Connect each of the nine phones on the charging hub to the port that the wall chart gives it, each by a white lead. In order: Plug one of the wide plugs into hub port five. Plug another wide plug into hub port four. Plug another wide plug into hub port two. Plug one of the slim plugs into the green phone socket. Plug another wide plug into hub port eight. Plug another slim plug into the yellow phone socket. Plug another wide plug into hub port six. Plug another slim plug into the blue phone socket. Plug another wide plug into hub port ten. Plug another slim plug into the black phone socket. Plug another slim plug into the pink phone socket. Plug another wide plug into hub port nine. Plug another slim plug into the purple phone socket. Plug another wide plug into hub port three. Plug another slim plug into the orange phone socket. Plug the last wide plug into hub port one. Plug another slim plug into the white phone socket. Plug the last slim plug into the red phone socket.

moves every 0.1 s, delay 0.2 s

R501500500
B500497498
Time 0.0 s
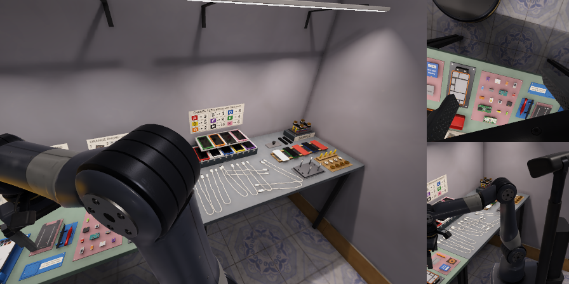C533 R404606310500600500440500420110e483533283 E447533

B502490491
B503480483
B504470475
R502499502 B505461467
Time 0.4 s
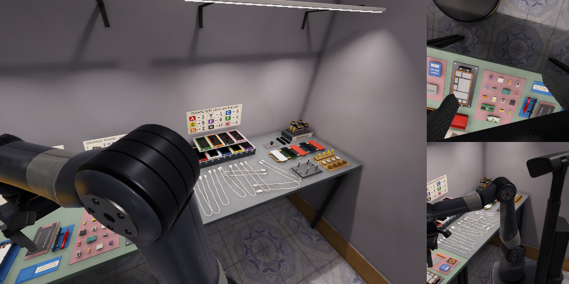C533 R404607310500600501440500420110e483533282 E447533

B506452460
B507446454
B507441449
B507436446
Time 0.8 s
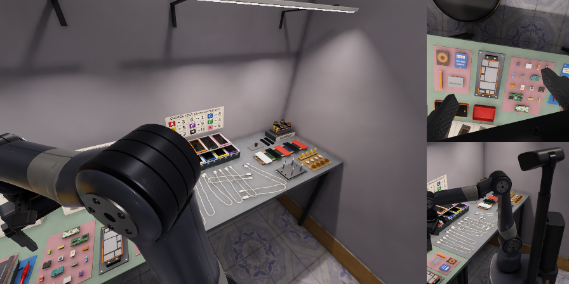C533 R404606310500600500440500420110e484533283 E447533

B507435445
B508434444
B508435445
B507436446
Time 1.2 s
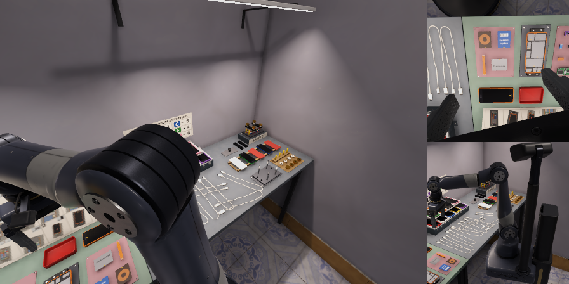C533 R404607310500600500440500420110e481533279 E447533

B506442450
B506447455
B506453460
B506462467
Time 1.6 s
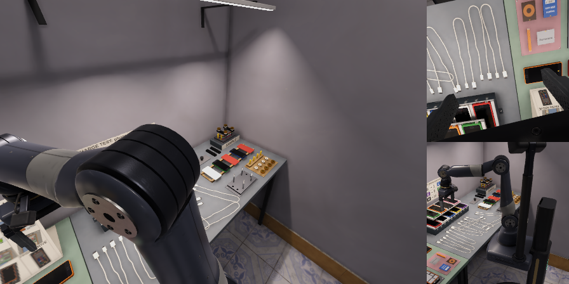C534 R404607310500600500440500420110e482533279 E447533

B504471475
B503480484
B501490492
hold
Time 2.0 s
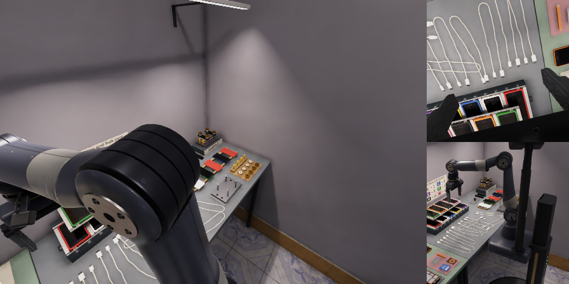C534 R404607310500600500440500420110e483533281 E447533

hold
hold
hold
hold
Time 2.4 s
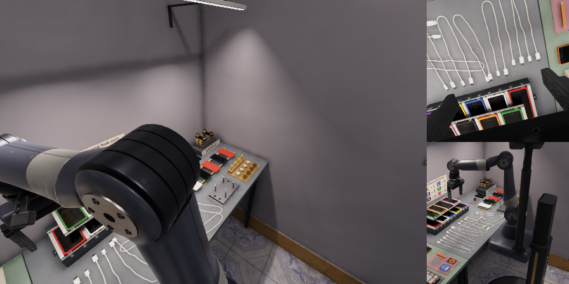C533 R404607310500600500440500420110e483533283 E447533

E512505
E537517
E571532
E600545
E616552
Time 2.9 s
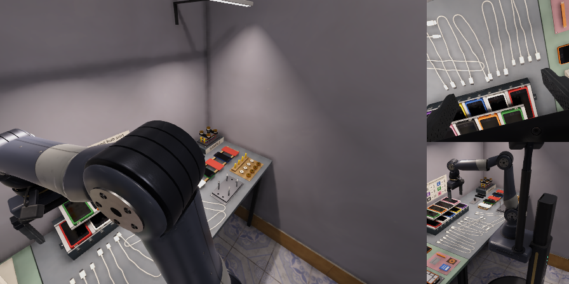C535 R408606315500600500436500423110e486533284 E450535

E615552
E596543
E563528
hold
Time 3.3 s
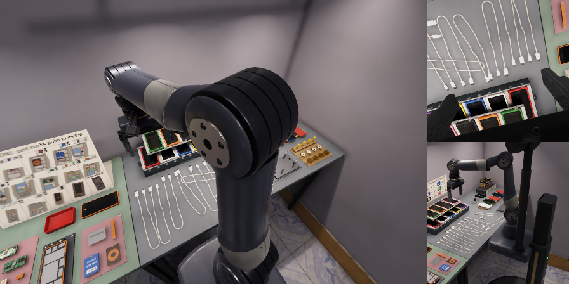C547 R456602349500600500408500460110e512528287 E477546

hold
hold
hold
hold
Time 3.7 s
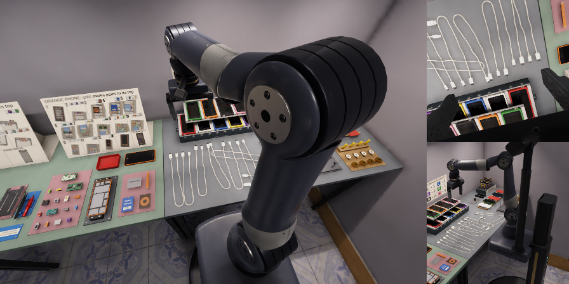C552 R483600357500600500402500480110e524526284 E489552

hold
R507511505500500500460
R513524510499500500460
R518534514499501500460
R520538516500502500460
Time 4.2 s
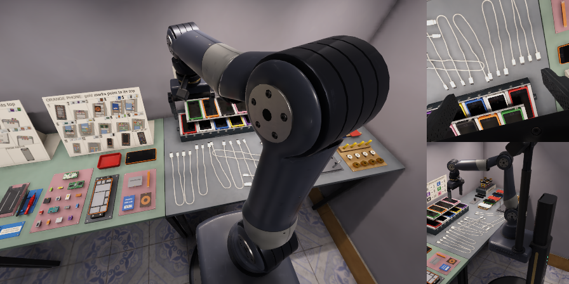C552 R484602358500600501402500481109e524526285 E489552

R522539517501502500460
R522540517501502500460
R522540517500502500460
R521540517500502500460
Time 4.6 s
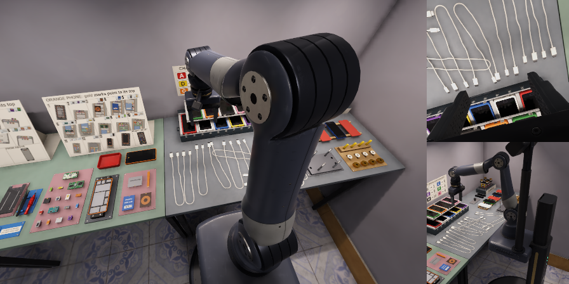C552 R493618365500600500401500483073e523528293 E489552

R521540518501502500465
R521539517
R521539517500502500500
R522540517500502500500
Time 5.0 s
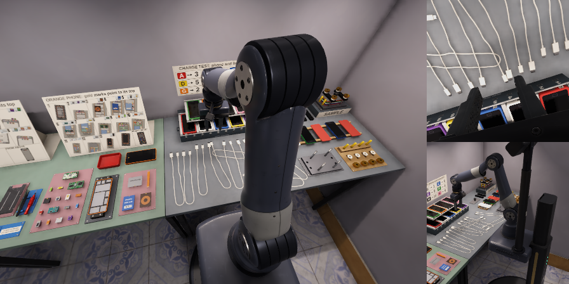C552 R502636373500600500401500486040e523533304 E489552

R522540518501502500500
R520538517
R517533513
R513524510
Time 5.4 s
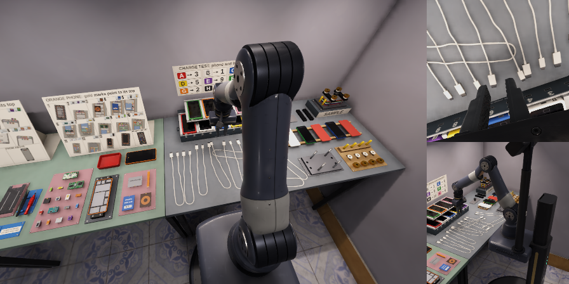C552 R512656382500600500401500489023e524543322 E489552

R508512505
R503504501
hold
hold
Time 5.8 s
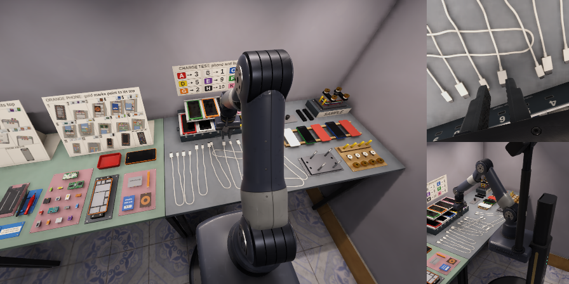C552 R517665386500600500401500489023e526547327 E489552

hold
hold
R501498499
hold
hold
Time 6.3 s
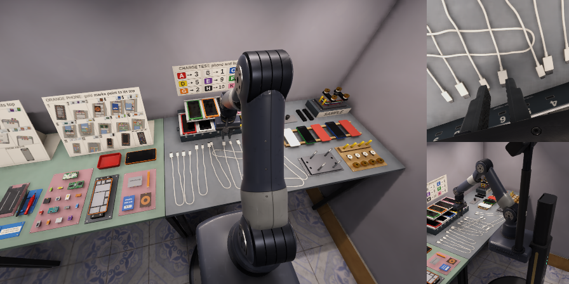C552 R517665386500600500401500489023e525546327 E489552

hold
R499514501500504500500
R497529504500506500500
R496535506500506500500
R497533505500505500500
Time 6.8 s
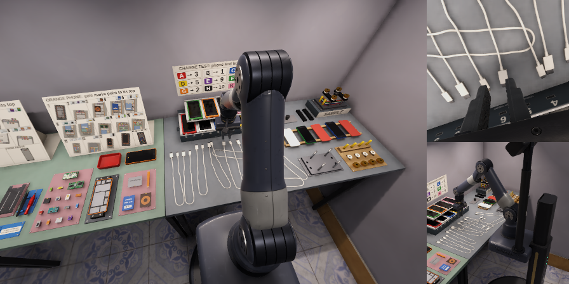C552 R516670387500600500400500493023e525550331 E489552

R499526503
R500518501
R500508499
R500502499
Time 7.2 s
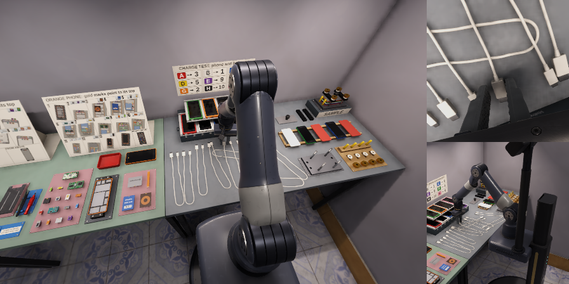C552 R515682388500600499400500498023e523557336 E489552

hold
hold
R501501499500500500477
hold
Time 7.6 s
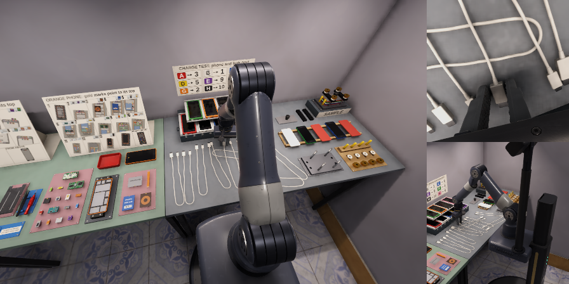C552 R515684389500600500400500498023e523558338 E489552

hold
hold
R500498500
R500491500
R497487503500497500500
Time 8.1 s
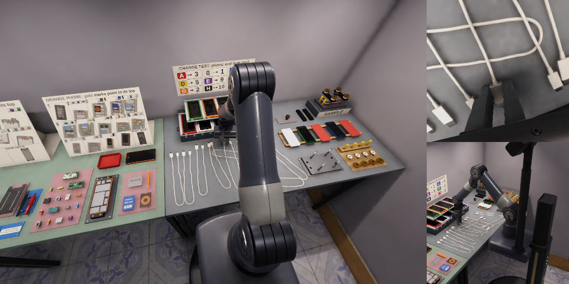C552 R515684389500600500400500498015e523558338 E489552

R491488508500491500500
R487491511500488500500
R487493511500489500500
R491494507500492500500
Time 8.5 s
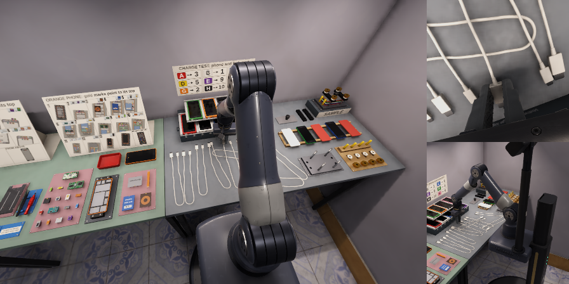C552 R513680390500600500400500492015e522556336 E489552

hold
R500499500
hold
hold
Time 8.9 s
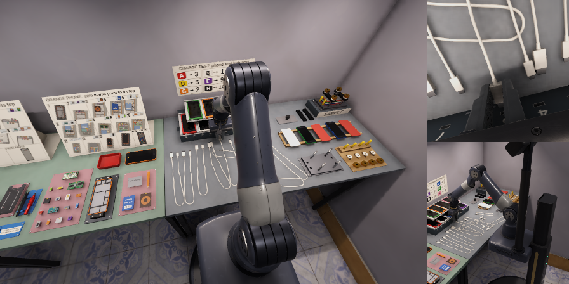C552 R509678394500600500402500480015e520557337 E489552

hold
hold
R499500502
R499500504
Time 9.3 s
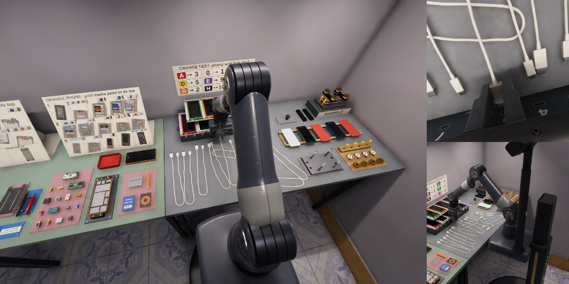C552 R509678394500600500402500480015e521557337 E489552

R499500505
R499499505
R499499507
R499499508
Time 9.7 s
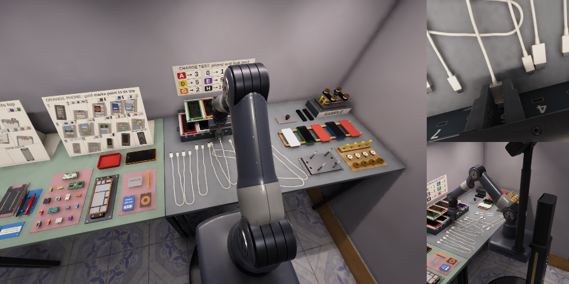C552 R508678396500600500402500480015e520558338 E489552

R498500509
R498500511
R498500510502500501500
hold
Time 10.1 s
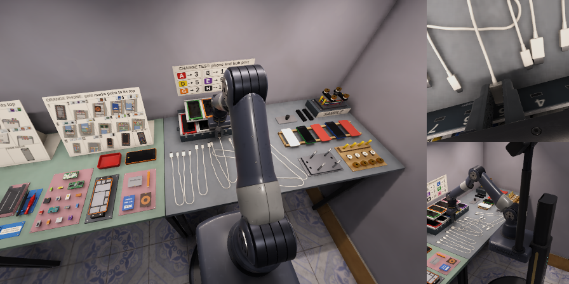C552 R508678398501600498402500480015e520560339 E489552

hold
hold
hold
hold
R500500502
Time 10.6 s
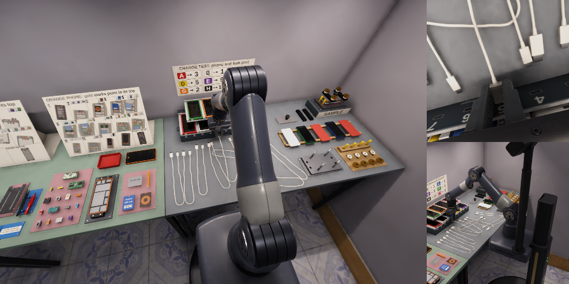C552 R508678399500600498402500480015e520561340 E489552

R501500499
R501500498
hold
hold
hold
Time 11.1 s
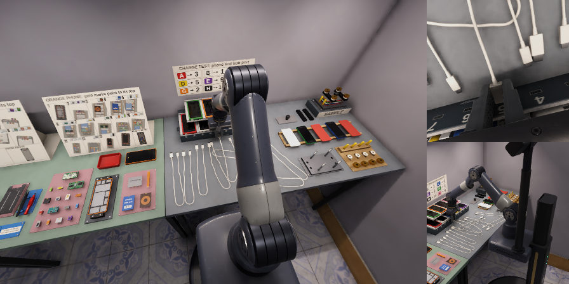C552 R508678398500600500402500480015e520560339 E489552

hold
R501500498
R501500497
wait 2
R501500497499500500510
R501500497499500500508
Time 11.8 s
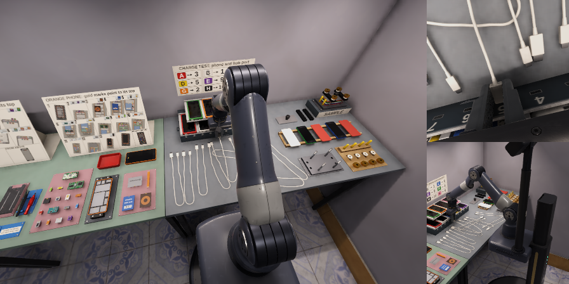C552 R508678398500600501402500480015e520559338 E489552

hold
hold
R499495499
R495487497
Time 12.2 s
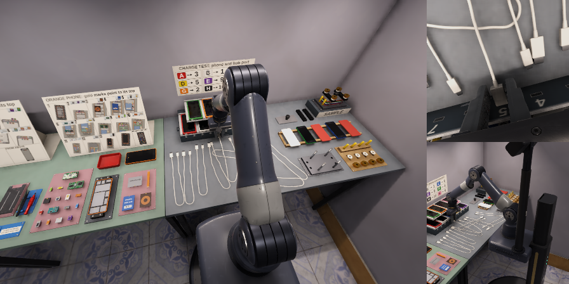C552 R508678398500600500402500480023e520560339 E489552

R489484493500501500500
R483489489500502500500
R475496486500502500500
R466499482500503500500
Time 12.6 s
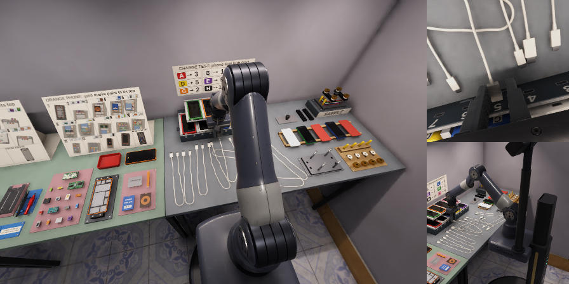C552 R505674396500600500402500481023e519557336 E489552

R461499479500504500500
R460499478500504500500
R464499480500503500500
R471499483
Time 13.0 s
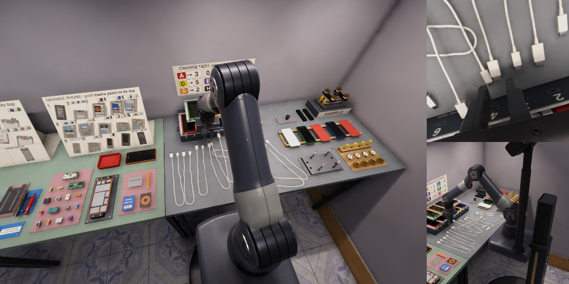C552 R491673389500600500401500485023e512555332 E489552

R481499488500501501500
hold
hold
R501499500500500500500
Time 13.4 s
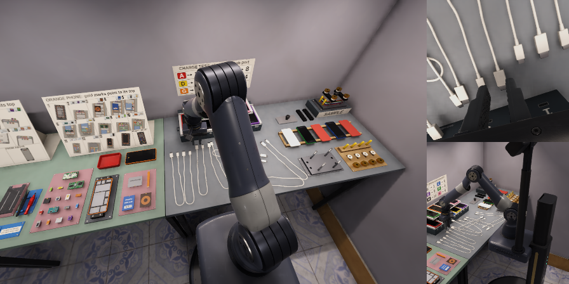C552 R478673382500600500401500489023e505554328 E489552

hold
hold
hold
hold
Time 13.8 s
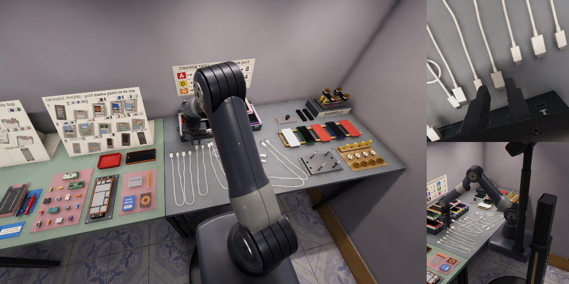C552 R478673382500600500401500489023e505554328 E489552

R501499500
hold
R501499500
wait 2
R501516499
R502530499
R502528499
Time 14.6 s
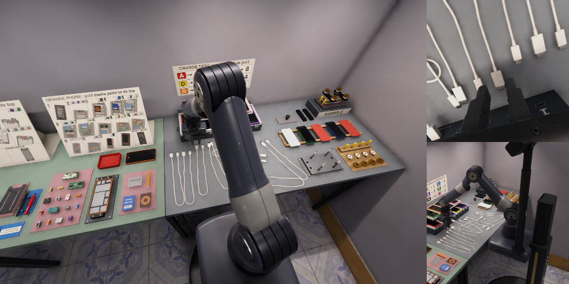C552 R478675382500600500401500489023e504555330 E489552

R501516499
hold
R501501499
hold
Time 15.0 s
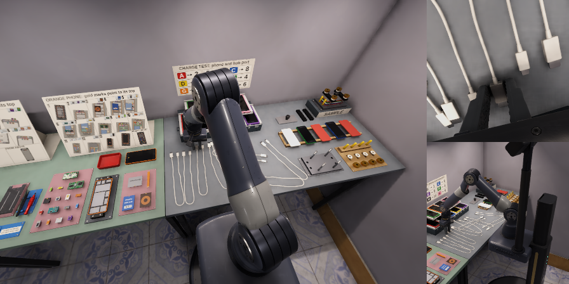C552 R478684382500600500401500489023e503560333 E489552

hold
R501500499500500500477
hold
hold
hold
